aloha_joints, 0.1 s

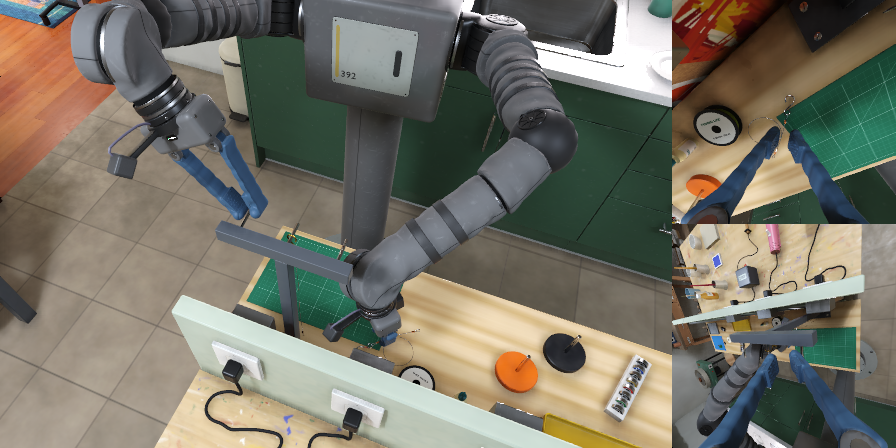R joints 110 21 -79 57 -98 112 13, 631 -51 418, 5 52 -85, -7 -85 -53, 18. L joints 105 18 -129 77 -91 87 -27, 577 167 38, -14 15 -98, -76 -65 0, 14. Camera 1018 183 957, -58 -16 -80, -29 96 2
[1.836, 0.313, -2.251, 1.342, -1.588, 1.525, -0.473, 0.11, 1.927, 0.372, -1.376, 0.997, -1.711, 1.960, 0.219, 0.15]

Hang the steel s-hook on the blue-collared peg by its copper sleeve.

[1.822, 0.307, -2.253, 1.333, -1.594, 1.512, -0.469, 0.09, 1.927, 0.372, -1.376, 0.996, -1.711, 1.960, 0.219, 0.15]
